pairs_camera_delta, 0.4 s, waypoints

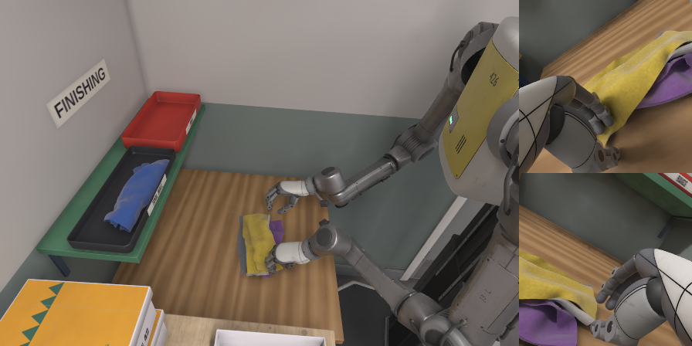R 60 132 1093, -43 71 56, -89 -43 -14, 22, tips 15 32 134, 25 70 135, 7 70 135, -11 71 131. L 74 301 975, -10 69 72, 99 13 1, 29, tips 15 -31 133, 25 -77 136, 7 -75 136, -11 -75 131. Base. Camera 885, 4 -75 -66

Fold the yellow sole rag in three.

R: position x=+0 y=+0 z=+0 grip=+1 thumb thumb_x=+0 thumb_y=+0 thumb_z=+0 index index_x=+0 index_y=+0 index_z=+0 middle middle_x=+0 middle_y=-1 middle_z=+0 ring ring_x=+0 ring_y=-1 ring_z=+0 | L: position x=+1 y=+4 z=+2 rotation rx=-0.1 ry=+0.1 rz=-0.1 grip=-26 thumb thumb_x=+2 thumb_y=-18 thumb_z=-5 index index_x=-1 index_y=+14 index_z=-4 middle middle_x=+0 middle_y=+8 middle_z=-3 ring ring_x=+0 ring_y=+6 ring_z=+0 | base forward=+0 left=+0 turn_left=+0.0
